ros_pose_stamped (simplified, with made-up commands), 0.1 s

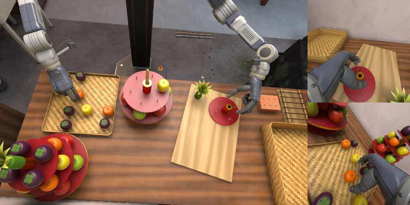R 499 -252 87, 0 0 -100, 86 51 0, 81, tips 15 -1 124, 24 95 125, 7 95 125, -10 40 66, -22 39 60. L 516 484 117, 27 -56 -79, -90 -43 0, 65, tips 15 -7 125, 24 -87 125, 7 -86 126, -10 -40 66, -22 -39 60. Base. Camera 820 94 809, -37 3 -93, -6 100 6
right_pose: {position: {x: 0.4992, y: -0.2515, z: 0.0869}, orientation: {x: -0.495, y: -0.869, z: -0.001, w: 0.001}}
right_gripper: {position: 0.0810}
right_thumb: {thumb_x: 0.0148, thumb_y: -0.0013, thumb_z: 0.1242}
right_index: {index_x: 0.0236, index_y: 0.0947, index_z: 0.1254}
right_middle: {middle_x: 0.0065, middle_y: 0.0946, middle_z: 0.1248}
right_ring: {ring_x: -0.0100, ring_y: 0.0401, ring_z: 0.0660}
right_little: {little_x: -0.0217, little_y: 0.0390, little_z: 0.0599}
left_pose: {position: {x: 0.5160, y: 0.4836, z: 0.1167}, orientation: {x: 0.799, y: -0.504, z: 0.278, w: 0.172}}
left_gripper: {position: 0.0645}
left_thumb: {thumb_x: 0.0148, thumb_y: -0.0069, thumb_z: 0.1246}
left_index: {index_x: 0.0238, index_y: -0.0865, index_z: 0.1255}
left_middle: {middle_x: 0.0066, middle_y: -0.0864, middle_z: 0.1255}
left_ring: {ring_x: -0.0101, ring_y: -0.0400, ring_z: 0.0660}
left_little: {little_x: -0.0217, little_y: -0.0389, little_z: 0.0596}
base: {forward: 0.0000, left: 0.0000, turn_left: 0.000}

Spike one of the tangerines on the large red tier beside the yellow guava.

right_pose: {position: {x: 0.4987, y: -0.2513, z: 0.0724}, orientation: {x: -0.495, y: -0.869, z: -0.001, w: 0.001}}
right_gripper: {position: 0.0753}
right_thumb: {thumb_x: 0.0148, thumb_y: 0.0037, thumb_z: 0.1242}
right_index: {index_x: 0.0236, index_y: 0.0907, index_z: 0.1254}
right_middle: {middle_x: 0.0065, middle_y: 0.0896, middle_z: 0.1248}
right_ring: {ring_x: -0.0101, ring_y: 0.0397, ring_z: 0.0660}
right_little: {little_x: -0.0210, little_y: 0.0396, little_z: 0.0591}
left_gripper: {position: 0.0650}
left_thumb: {thumb_x: 0.0149, thumb_y: -0.0070, thumb_z: 0.1246}
left_index: {index_x: 0.0237, index_y: -0.0867, index_z: 0.1255}
left_middle: {middle_x: 0.0066, middle_y: -0.0866, middle_z: 0.1256}
left_ring: {ring_x: -0.0102, ring_y: -0.0399, ring_z: 0.0660}
left_little: {little_x: -0.0214, little_y: -0.0389, little_z: 0.0597}
